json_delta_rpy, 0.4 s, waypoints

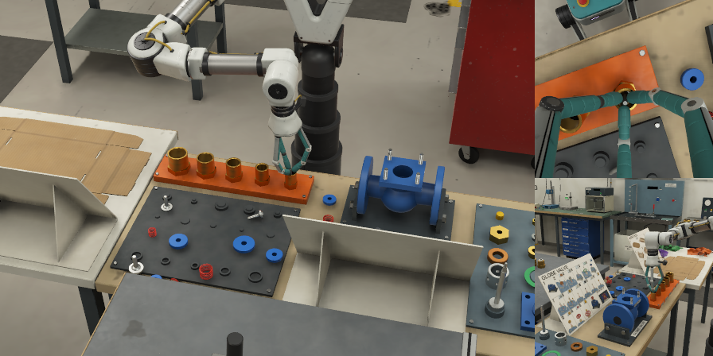R 395 -1 73, -10 5 -99, 76 64 -4, 8, tips 0 -9 199, 9 6 200, -9 6 199. Base. Camera 2012 364 1445, -74 -19 -65, -24 97 -2

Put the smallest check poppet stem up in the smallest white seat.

{"arm": {"position": {"x": 0.1, "y": -0.1, "z": 0.2}, "grip": 0.13, "thumb": {"thumb_x": 0.0, "thumb_y": -7.0, "thumb_z": 0.0}, "index": {"index_x": 5.0, "index_y": 3.0, "index_z": 0.0}, "middle": {"middle_x": -10.3, "middle_y": 5.0, "middle_z": 1.2}}, "base": {"forward": 0.0, "left": -0.4, "turn_left": 0.0}}
